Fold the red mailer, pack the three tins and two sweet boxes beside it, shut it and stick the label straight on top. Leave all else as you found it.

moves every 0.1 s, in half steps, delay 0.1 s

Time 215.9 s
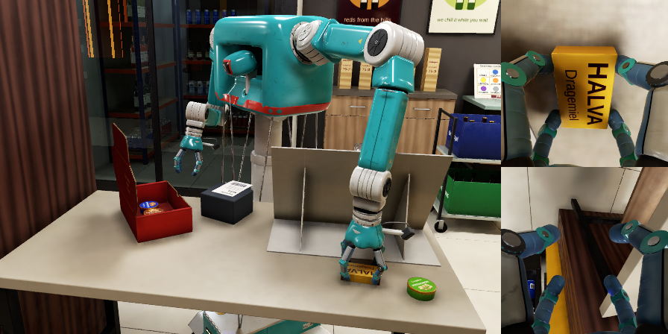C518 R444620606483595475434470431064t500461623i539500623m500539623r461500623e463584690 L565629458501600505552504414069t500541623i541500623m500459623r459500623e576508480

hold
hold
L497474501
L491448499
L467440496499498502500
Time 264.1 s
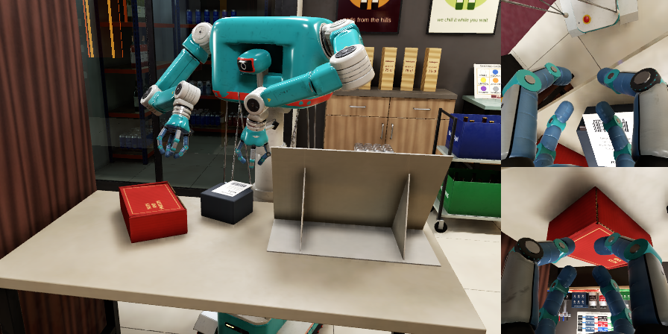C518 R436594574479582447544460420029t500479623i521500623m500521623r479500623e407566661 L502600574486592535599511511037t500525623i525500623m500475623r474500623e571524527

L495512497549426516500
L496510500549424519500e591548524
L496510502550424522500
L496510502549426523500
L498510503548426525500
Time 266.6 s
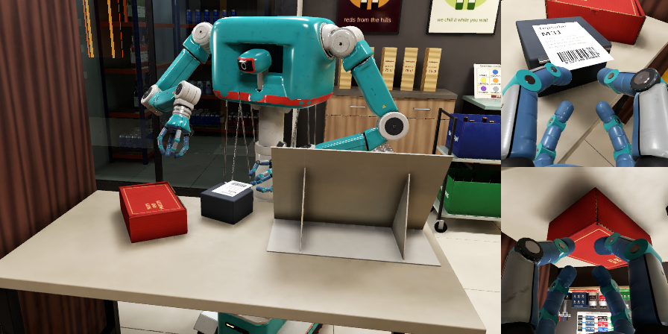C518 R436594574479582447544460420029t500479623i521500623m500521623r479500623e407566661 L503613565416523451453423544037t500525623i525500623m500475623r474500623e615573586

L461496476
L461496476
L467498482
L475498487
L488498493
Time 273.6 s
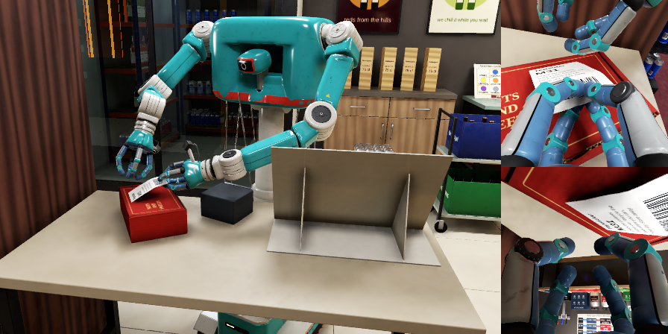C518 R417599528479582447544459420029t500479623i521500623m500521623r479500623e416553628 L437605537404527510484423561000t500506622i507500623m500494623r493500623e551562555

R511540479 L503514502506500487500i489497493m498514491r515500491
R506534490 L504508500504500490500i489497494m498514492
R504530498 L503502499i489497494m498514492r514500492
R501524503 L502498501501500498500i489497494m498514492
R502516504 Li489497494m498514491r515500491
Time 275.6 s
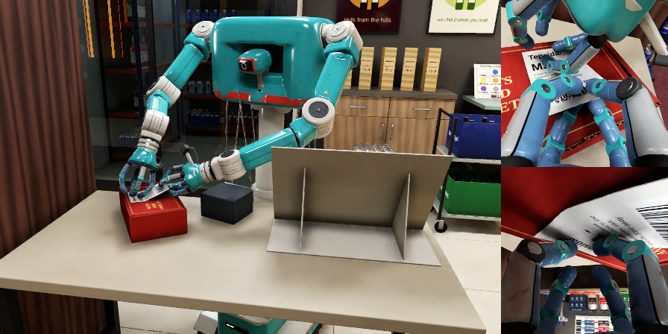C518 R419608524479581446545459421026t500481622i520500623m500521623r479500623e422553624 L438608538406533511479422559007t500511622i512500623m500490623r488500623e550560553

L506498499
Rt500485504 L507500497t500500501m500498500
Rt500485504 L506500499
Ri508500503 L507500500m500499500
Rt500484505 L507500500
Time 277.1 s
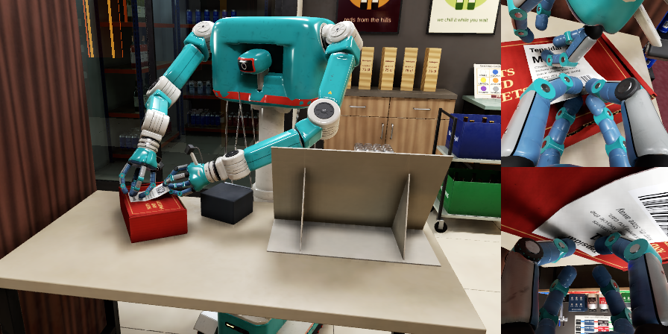C518 R420608524479581446545459421028t500480623i522500623m500521623r479500623e422553624 L441608538406533511479422559009t500511622i512500623m500488623r489500623e554561552

Rt500486504 L508498503i501500500
Ri506500502 L511498502
L513498501
L515498502
L520494503
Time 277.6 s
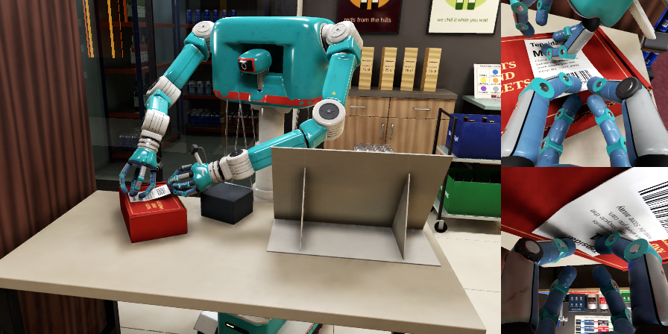C518 R420608524479581446545459421028t500480623i522500623m500521623r479500623e422553624 L444608539406533511479422559012t500513623i513500623m500487623r487500623e559561550

L518494502
hold
Rt500487504
Ri505500502
hold
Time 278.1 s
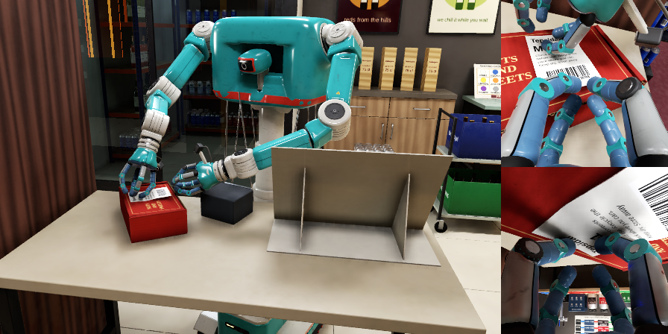C518 R420608524479581446545459421028t500480623i522500623m500521623r479500623e422553624 L447607539406533511479422559012t500513623i513500623m500487623r487500623e561561549

hold
Rt500487503
L498500499
hold
Rt500488504i505500502
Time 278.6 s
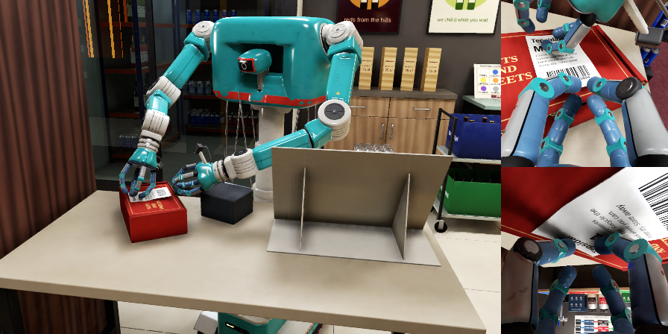C518 R420608524479581446545458421028t500479622i522500623m500521623r479500623e422553624 L447607539406533511479422559012t500513623i513500623m500487623r487500623e561561549

hold
hold
R499502509 L515484498t500508500i508500500m500492500r492500500
R505490510 L531468491t500517500i517500500m500483500r483500500
R527486517i503500501 L532448468t500517500i517500500m500483500r482500500
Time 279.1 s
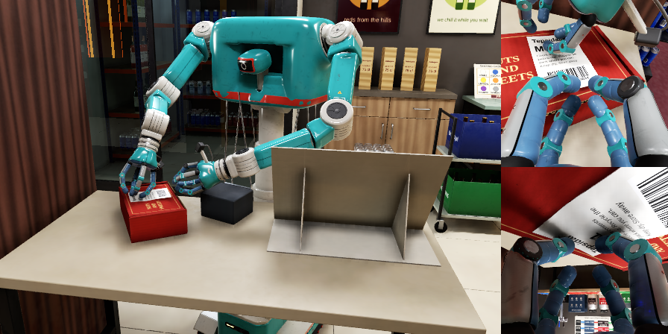C518 R420607525479582446544459420033t500475624i525500625m500521623r479500623e422554625 L450604538406533511479422559026t500520623i519500623m500481623r481500623e566558546

R548490525t500494502i498500499 L523434451
R539504520t500499500i496500498 L517432447
R520518510t500507498 L515440450t500502500i503500500m500497500
R510522506t500508498 L511454460
R505522503t500506499 L507470474
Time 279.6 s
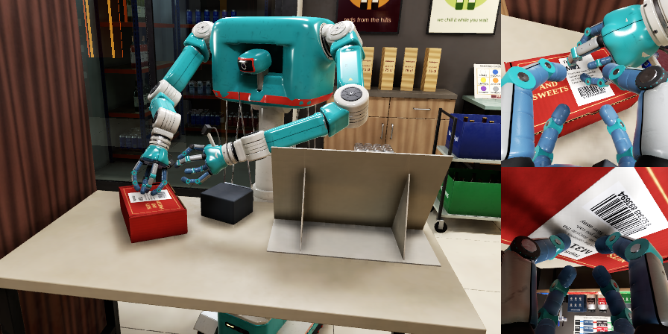C518 R428608528478582446544459420029t500479623i522500623m500521623r479500623e423557628 L455589525406533511479422559049t500532623i531500623m500469623r468500623e571547537

R502516501t500501500i499500500 L503484488
R501510503
R501496503t500496502
R507482504t500495502i503500502
R529478513t500495502
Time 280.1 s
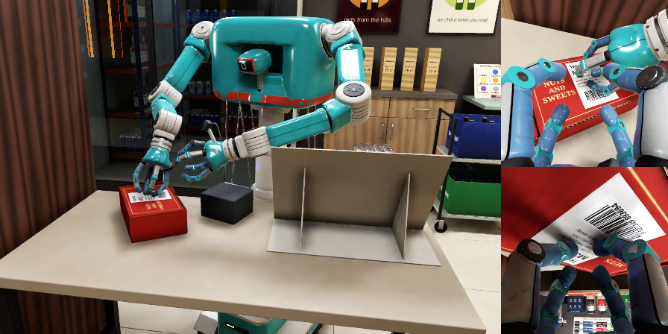C518 R429608529479582447544459420028t500480623i521500623m500521623r479500623e423557628 L455588523406534511479422559050t500532623i532500623m500468623r468500623e571546536

R549484523t500498500i501500500 L501496503499500502500
R542504519
R520518510t500501500e508506503 L502498501
R505520503e504502498
R502514501
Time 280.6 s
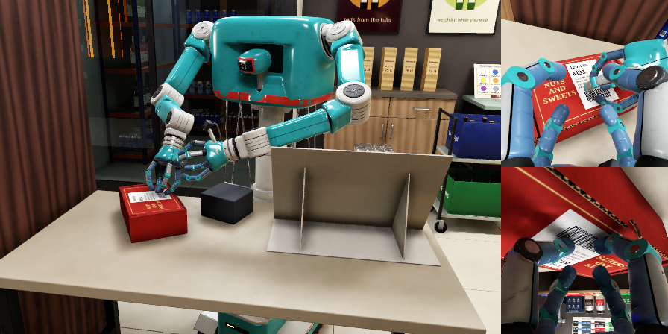C518 R436609532479582446544459420027t500481622i521500623m500521623r479500623e424560630 L455587523406533511479422559050t500532623i532500623m500468623r468500623e571546537

hold
R501506503t500496502i501500501
R499484506t500495502
R499458516t500490502i506500502m500504500r496500500
R497440543t500484501i513500501m500513500r487500500
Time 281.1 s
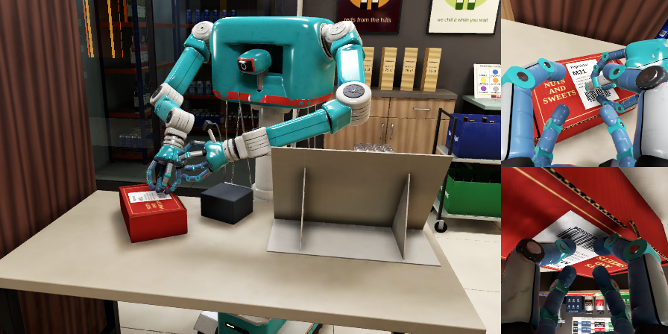C518 R436607533479582447544459420029t500479623i521500623m500521623r479500623e424560630 L455588523406533511479422559050t500532623i532500623m500468623r468500623e571546537

R497438573t500485500i515500500m500515500r485500500
R494442600t500491499
R495446614
R496454606
R496462589
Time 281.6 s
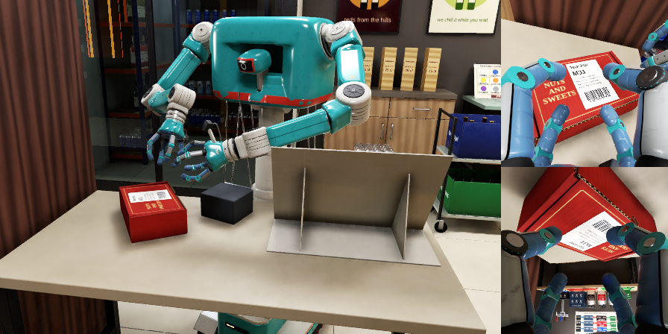C518 R435591559479582446544459420059t500464623i536500623m500536623r464500623e410563649 L455587523406533511479422559050t500532623i532500623m500468623r468500623e571546537

R498472564
R497482543
R498490522
hold
hold
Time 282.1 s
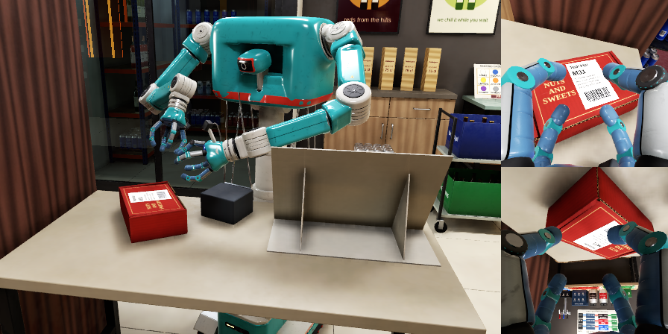C518 R434587569479582446544459420059t500464623i537500623m500536623r464500623e407564656 L455587523406533511479422559050t500532623i532500623m500468623r468500623e571546537

hold
hold
hold
L502496504
hold
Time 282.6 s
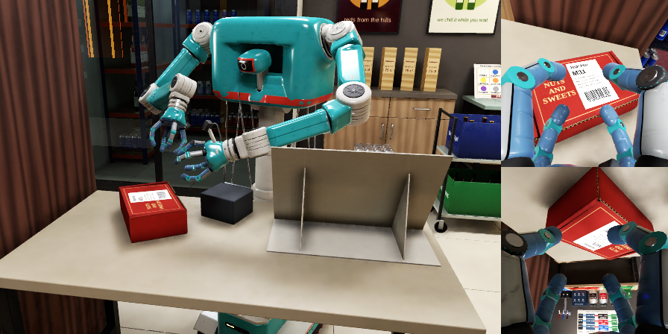C518 R434587569479582447544459420059t500464623i537500623m500536623r464500623e407564656 L455587523406533511479422559050t500532623i532500623m500468623r468500623e572546536

R502496501
hold
hold
hold
hold
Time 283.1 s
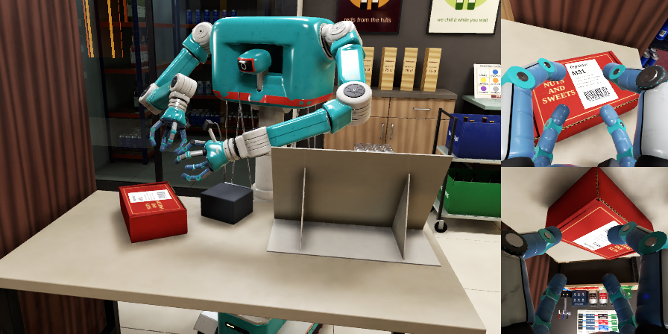C518 R434587569479582447544459420059t500464623i537500623m500536623r464500623e407564656 L455587523406533511479422559050t500532623i532500623m500468623r468500623e572546536

hold
hold
hold
hold
hold
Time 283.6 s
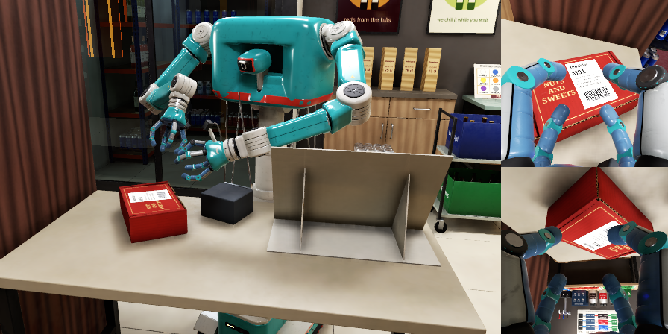C518 R434587569479582447544459420059t500464623i537500623m500536623r464500623e407564656 L455587523406533511479422559050t500532623i532500623m500468623r468500623e572546536

hold
hold
hold
hold
hold
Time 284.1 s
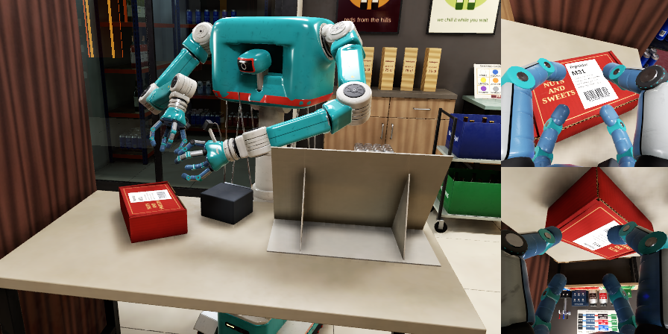C518 R434587569479582447544459420059t500464623i537500623m500536623r464500623e407564656 L455587523406533511479422559050t500532623i532500623m500468623r468500623e572546536

done
